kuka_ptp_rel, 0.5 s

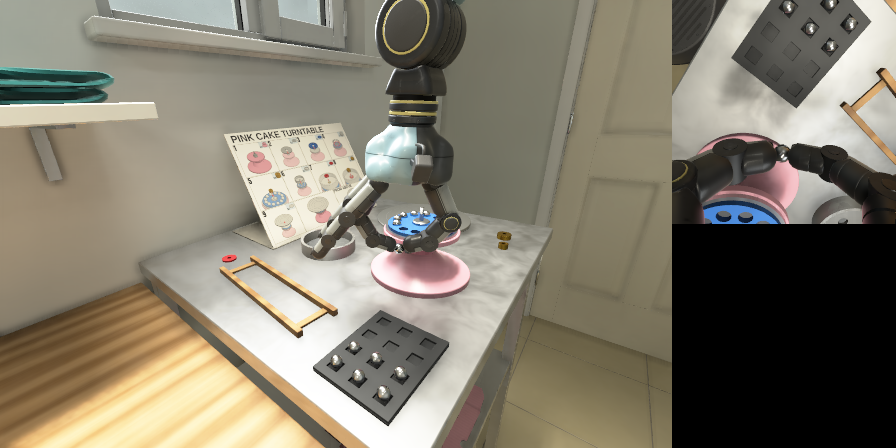R joints -11 35 3 125 1 17 -32, 579 135 115, 5 4 -100, 71 70 7, 8, tips 0 -18 158, 30 114 166, 0 13 160, -30 114 166. Torso joints 635. Base. Camera 311 463 315, 73 -58 -35, -63 -77 -4

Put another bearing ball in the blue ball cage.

PTP_REL {A1 6.52, A2 1.76, A3 -1.03, A4 -7.19, A5 -2.42, A6 8.02, A7 -4.75}
GRIP(0.0)
